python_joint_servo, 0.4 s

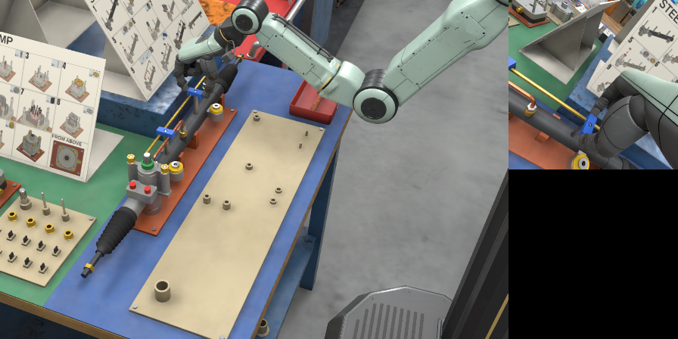R joints 4 25 94 -1 -81 0, 728 -33 1052, 1 -1 -100, 100 -8 2, 21, tips 20 29 149, 20 84 150, 8 53 79, -13 50 71. Torso joints 786. Camera 276 1249 2034, 16 -72 -68, -96 -26 5
arm.servo_j([0.077, 0.434, 1.646, -0.009, -1.418, 0.002])
arm.gripper.move(0.021)
arm.move_thumb(0.020, 0.029, 0.149)
arm.move_index(0.020, 0.084, 0.150)
arm.move_middle(0.008, 0.053, 0.079)
arm.move_ring(-0.013, 0.050, 0.071)
torso.move(0.786)

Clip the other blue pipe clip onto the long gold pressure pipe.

arm.servo_j([0.077, 0.435, 1.644, -0.008, -1.417, 0.001])
arm.gripper.move(0.022)
arm.move_thumb(0.020, 0.028, 0.149)
arm.move_index(0.020, 0.085, 0.150)
arm.move_middle(0.008, 0.053, 0.078)
arm.move_ring(-0.013, 0.050, 0.070)
